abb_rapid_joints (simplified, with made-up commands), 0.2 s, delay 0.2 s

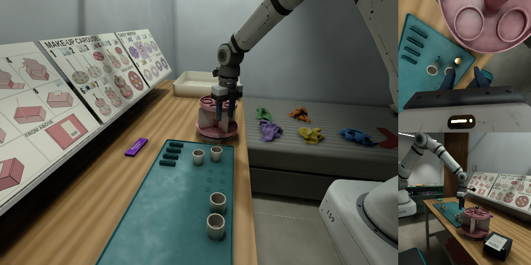R joints 50 33 100 0 47 6, 408 -420 159, 0 0 -100, -83 -55 0, 44. Torso joints 502. Camera 468 288 483, 5 -87 -50, -100 -7 2
MoveAbsJ [50.3,33.0,100.1,-0.3,46.8,6.4], v10, fine, tool0;
g_MoveTo 44.4;
Set_torso [502.0];

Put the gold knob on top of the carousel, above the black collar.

MoveAbsJ [47.5,39.2,103.7,0.2,37.2,12.1], v200, fine, tool0;
